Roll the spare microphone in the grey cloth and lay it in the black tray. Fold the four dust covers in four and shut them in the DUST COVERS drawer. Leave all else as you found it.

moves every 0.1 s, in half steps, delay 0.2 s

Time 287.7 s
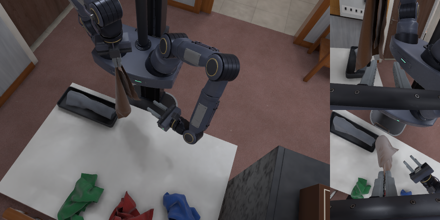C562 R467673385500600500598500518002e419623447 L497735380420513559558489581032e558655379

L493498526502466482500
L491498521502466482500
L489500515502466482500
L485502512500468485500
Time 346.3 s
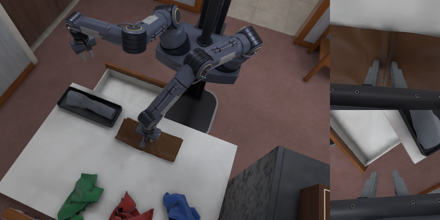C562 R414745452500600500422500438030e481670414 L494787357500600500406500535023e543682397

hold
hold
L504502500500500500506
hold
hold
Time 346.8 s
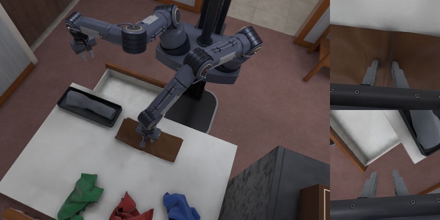C562 R414745452500600500422500438030e481670414 L494787357500600500406500535033e543682398

hold
L503502503500500500506
hold
hold
hold
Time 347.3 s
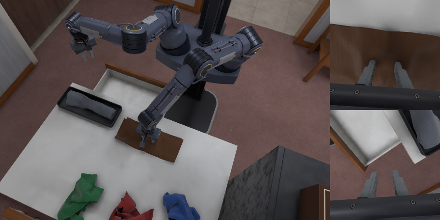C562 R414745452500600500422500438030e481670414 L494787357500600500407500535038e543681398

L504502500502500499506
hold
L503502501500500500500
hold
hold
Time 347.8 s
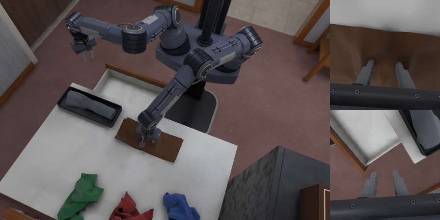C562 R414745452500600500422500438030e481670414 L494787357500600500407500536044e543682397

hold
L505486502
L505468502
L503456501
L503454501500502500500
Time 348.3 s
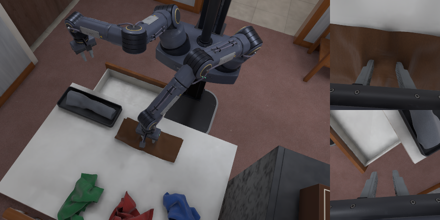C562 R414745452500600500422500438030e481670414 L494785357500600500406500535044e543679398

L510456498500512500500
L525456497500524500500
L543454494500530500500
L558454488500532500500
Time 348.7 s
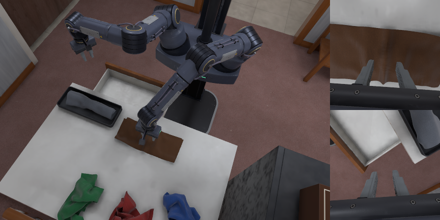C562 R414745452500600500422500438030e481670414 L495776356500600500409500541044e546672398

L571454485500532500500e544444491
L580458486500532500500
L581462487500532500500
L584466484500532500500
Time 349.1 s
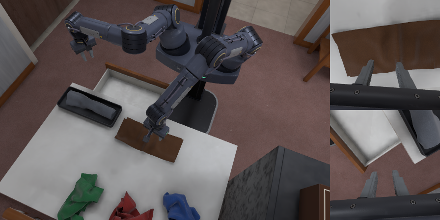C562 R414745452500600500422500438030e481670414 L507767354500600500420500560044e555660397

L582472485501530497500
L585474486501530497500
L586476490500528500500
L589476491500528500500
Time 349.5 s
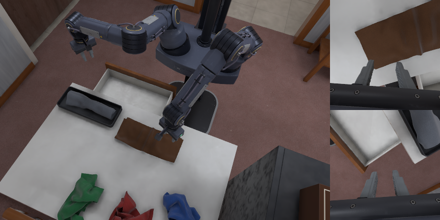C562 R414745452500600500422500438030e480670414 L523761351500600500435500576044e568651394

L594478489500528500500
L599478489500528500500
L603480489500528500500
L606482491500528500500
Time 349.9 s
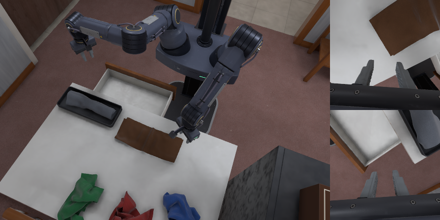C562 R414745452500600500422500438030e480670414 L541756348500600500452500588044e582644392

L610486491500528500500
L610488491499528498500
L617490491499528498500
L613492492502526499500
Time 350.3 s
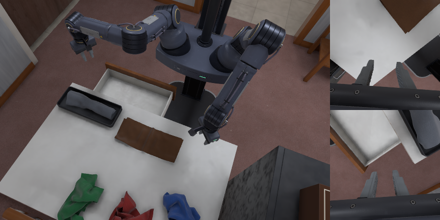C562 R414744452500600500422500438030e480670414 L563753346499600500470500596044e598639392

L578496495502518499500
hold
hold
hold
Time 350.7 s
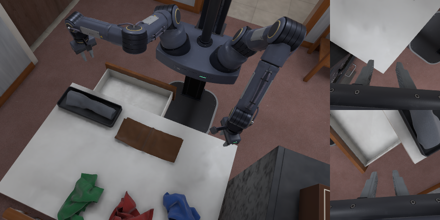C562 R414744452500600500422500438030e480670414 L581752344500600500486500599044e608638393

L501498502
hold
R502500499
R498504494496500501500
R494508485491502504500
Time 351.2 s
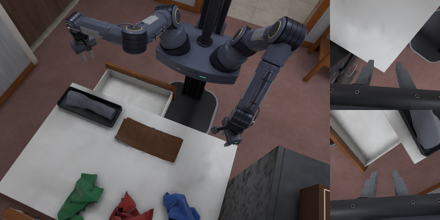C562 R414745452500600500422500438030e481670414 L581752344500600500486500599044e608638393

R490514476488504507500e501482508
R489520461483504511500e504472511
R486522448478506515500e506466515
R485522435472510517500e507462517
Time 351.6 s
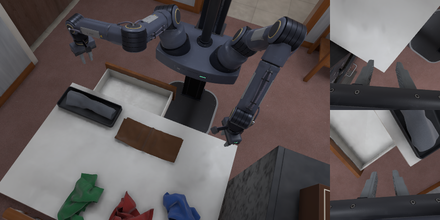C562 R412748446495600492421491440030e481667416 L581752344500600500486500599044e608638393

R486522422468514517500e507456523
R492518415467520515500e507450528
R499514404465526516500e509446533
R508506400465530514500e511442539
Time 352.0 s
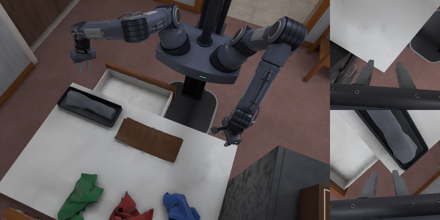C562 R409753431483595473417471452030e482658420 L581752344500600500486500599044e608638393

R518502403465534509500e511444543
R528496401467538504500e509446546
R532494408475538501500e506454543
R533496410483538500500e503464535
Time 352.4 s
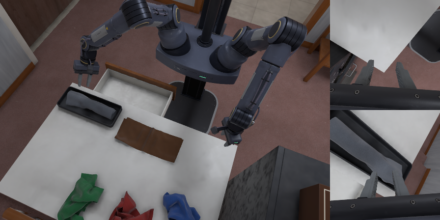C562 R412754410468584457412457481030e484647429 L581752344500600500486500599044e608638393

R532502418491538499500e499478524
R535504426497536497500e495490515
R548506432501536491500e494494511
R565506440503534486500e491496510
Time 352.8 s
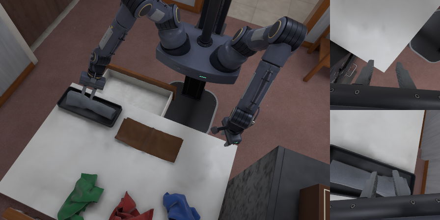C562 R418754393457581460410457509030e484641434 L581752344500600500486500599044e608638393

R580504451508532482500e491498510
R597506462511528474500e491498510
R610500469512524471500e490498508
R620494477515520468500e490498508
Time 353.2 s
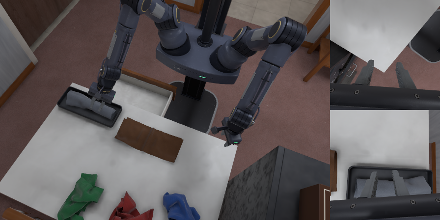C562 R434755382460588474410468528030e483640436 L581752344500600500486500599044e608638393

R622486482515516468500e492498507
R619482490515510468500
R613478497516506470500
R599476500515504473500
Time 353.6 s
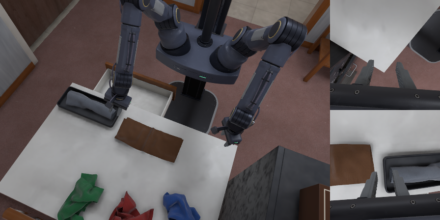C562 R459753377479597488408485536030e482639438 L581752344500600500486500599044e608638393

R587476502514502475500e490504502
R570478503512500480500
R550482506508500486500
R530488505505500490500
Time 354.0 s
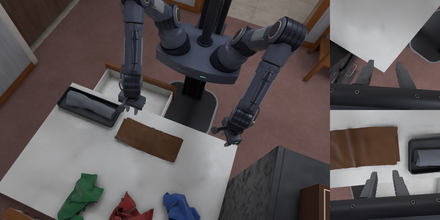C562 R477748377496600498407497537030e481639439 L581752344500600500486500599044e608638393

R514494503
hold
hold
hold
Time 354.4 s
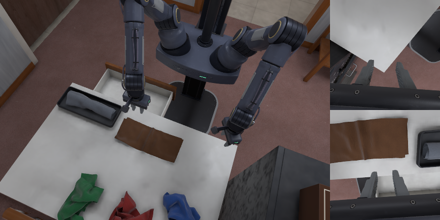C562 R481747378500600500407500537030e481639439 L581752344500600500486500599044e608638393

hold
hold
R499498503
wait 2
R499500503
hold
R501500502500500500504
R526510483
R561522459500500500508
R582532442
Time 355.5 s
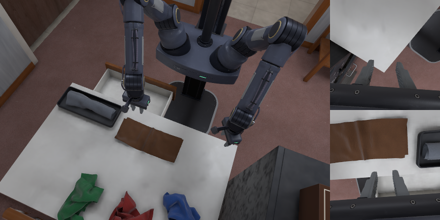C562 R481747377500600500407500537030e482640438 L581752344500600500486500599044e608638393

R587536438500500500512
R579536445
R575536449498500501504
R567534452
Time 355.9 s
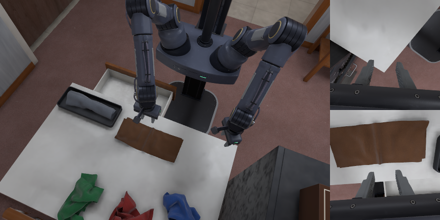C562 R497754366500600501407500537042e490647425 L581752344500600500486500599044e608638393

R564536455498500501504
R556534461
R553536464500500500504
R545534467
